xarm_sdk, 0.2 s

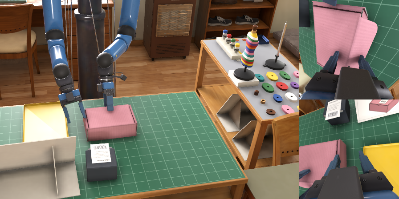R 619 -154 84, 65 21 -73, 12 -98 -17, 60. L 544 5 75, 42 2 -91, -91 -5 -42, 64. Base. Camera 2059 -242 1190, -79 23 -57, 24 97 6
right.set_servo_cartesian([619.1, -154.3, 83.7, -166.8, -41.2, -1.6])
right.set_gripper_position(544)
left.set_servo_cartesian([544.2, 5.0, 75.1, -155.4, -0.1, -87.0])
left.set_gripper_position(580)
base.move(0.0, 0.0, 0.0)

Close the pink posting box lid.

right.set_servo_cartesian([618.4, -154.6, 75.8, -167.9, -40.2, -0.4])
left.set_servo_cartesian([546.5, 5.9, 82.9, -156.4, 0.0, -87.0])
left.set_gripper_position(453)
base.move(0.1, 0.0, 0.0)
